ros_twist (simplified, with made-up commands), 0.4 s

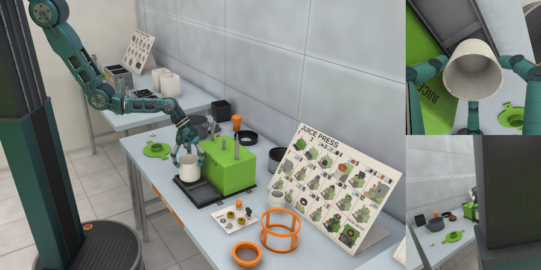R 540 -2 111, 2 0 -100, -92 40 -2, 82, tips 0 -50 152, 43 25 152, -42 24 152. Base. Camera 742 -1190 860, -11 88 -46, 99 11 -2

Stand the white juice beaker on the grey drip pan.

twist: {linear: {x: 0.000, y: 0.000, z: -0.034}, angular: {x: 0.00, y: 0.00, z: 0.00}}
gripper: {position: 0.067}
thumb: {thumb_x: 0.000, thumb_y: 0.000, thumb_z: 0.000}
index: {index_x: 0.000, index_y: 0.000, index_z: 0.000}
middle: {middle_x: 0.000, middle_y: 0.000, middle_z: 0.000}
cmd_vel: {linear: {x: 0.000, y: 0.000}, angular: {z: 0.000}}
